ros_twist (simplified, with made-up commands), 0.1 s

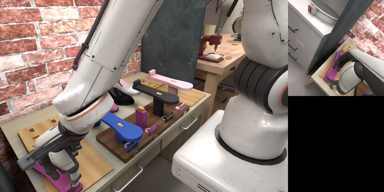R 398 374 74, -7 -1 -100, 98 19 -7, 45, tips 21 33 176, 34 100 178, 9 100 178, -14 57 94, -30 56 85. Base. Camera 28 453 495, 60 -64 -48, -73 -68 0

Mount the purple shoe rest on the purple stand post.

twist: {linear: {x: 0.059, y: 0.023, z: 0.015}, angular: {x: -0.11, y: 0.21, z: 0.58}}
gripper: {position: 0.068}
thumb: {thumb_x: 0.000, thumb_y: 0.000, thumb_z: 0.000}
index: {index_x: 0.000, index_y: 0.000, index_z: 0.000}
middle: {middle_x: 0.000, middle_y: 0.000, middle_z: 0.000}
ring: {ring_x: 0.000, ring_y: 0.000, ring_z: 0.000}
little: {little_x: 0.000, little_y: 0.000, little_z: 0.000}
cmd_vel: {linear: {x: 0.000, y: 0.000}, angular: {z: 0.00}}
